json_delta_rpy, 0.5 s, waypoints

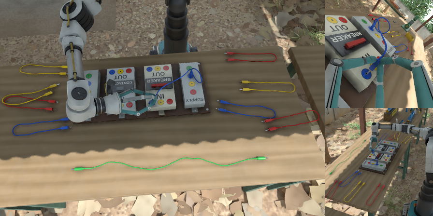R 636 -171 89, -26 90 -36, 93 33 15, 7, tips 0 -13 199, 6 6 198, -5 6 197. Base. Camera 1069 -156 876, -44 2 -90, 8 100 -2

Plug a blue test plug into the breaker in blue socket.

{"arm": {"position": {"x": 3.2, "y": -10.8, "z": -4.5}, "grip": 0.00, "thumb": {"thumb_x": 0.0, "thumb_y": 11.5, "thumb_z": -3.8}, "index": {"index_x": -7.9, "index_y": -6.9, "index_z": -3.9}, "middle": {"middle_x": 6.0, "middle_y": -6.9, "middle_z": -3.2}}, "base": {"forward": 0.1, "left": 0.0, "turn_left": 0.0}}
